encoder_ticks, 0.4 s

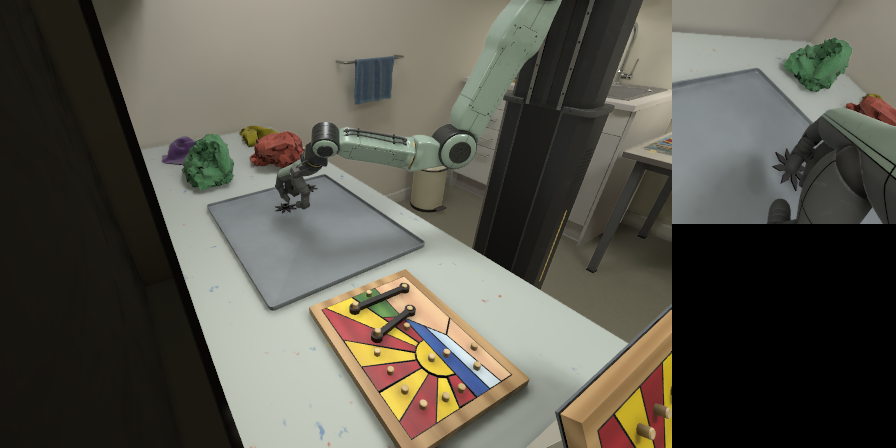R joints 25 15 88 -30 -78 51, 568 -323 57, 0 -3 -100, 25 -97 3, 19, tips 22 29 128, 23 83 130, 8 53 89, -13 48 80. Torso joints 714. Base. Camera 940 547 566, -44 -73 -53, -85 52 -2
2331,2217,3047,1709,1164,2623,19,22,29,128,23,83,130,8,53,89,-13,48,80,714,0,0,2048

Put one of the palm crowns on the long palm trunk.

2419,2261,2966,1748,1247,2551,19,22,29,128,22,82,131,8,52,88,-13,48,80,714,0,0,2048
